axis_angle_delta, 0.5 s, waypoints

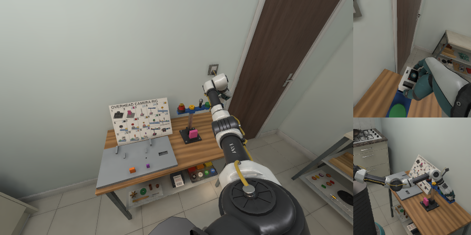R 442 -806 303, 38 -16 -91, -38 -92 0, 40, tips 15 10 124, 15 84 125, 7 45 63, -10 43 56, -22 41 51. Base. Head -41 36. Camera 73 -65 710, 59 -53 -61, -66 -75 2

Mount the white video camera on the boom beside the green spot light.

position: 0.0 0.0 -1.3; gripper: 2.5; thumb: 0.3 3.3 -0.6; index: 0.3 -3.3 -0.6; middle: 0.0 0.0 0.0; ring: 0.0 -0.1 0.0; little: 0.1 0.0 0.1
base: 0.0 0.0 0.0
head: 0.1 0.0
